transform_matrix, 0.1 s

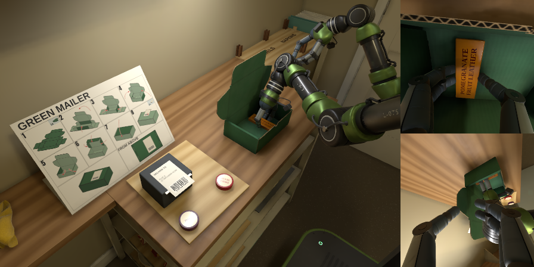R 558 -240 228, 34 57 -74, -86 52 0, 27, tips 0 -23 145, 12 22 146, -12 21 146. L 559 -56 20, 7 0 -100, 2 100 0, 38, tips 0 27 145, 12 -28 146, -12 -27 147. Base. Camera 191 731 720, 49 -55 -68, -74 -67 1
right matrix: -0.384 -0.857 0.344 0.558 -0.637 0.516 0.573 -0.240 -0.668 0.001 -0.744 0.228; gripper: 0.027; thumb: 0.000 -0.023 0.145; index: 0.012 0.022 0.146; middle: -0.012 0.021 0.146
left matrix: -0.997 0.022 0.070 0.559 0.022 1.000 -0.005 -0.056 -0.070 -0.003 -0.998 0.020; gripper: 0.038; thumb: 0.000 0.027 0.145; index: 0.012 -0.028 0.146; middle: -0.012 -0.027 0.147
base: 0.000 0.000 0.000

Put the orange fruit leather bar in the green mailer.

right matrix: -0.383 -0.857 0.345 0.558 -0.637 0.516 0.572 -0.240 -0.669 -0.001 -0.744 0.228
left matrix: -0.997 0.022 0.070 0.558 0.022 1.000 -0.004 -0.056 -0.070 -0.003 -0.998 0.020; gripper: 0.039; thumb: 0.000 0.029 0.145; index: 0.012 -0.029 0.146; middle: -0.012 -0.029 0.147
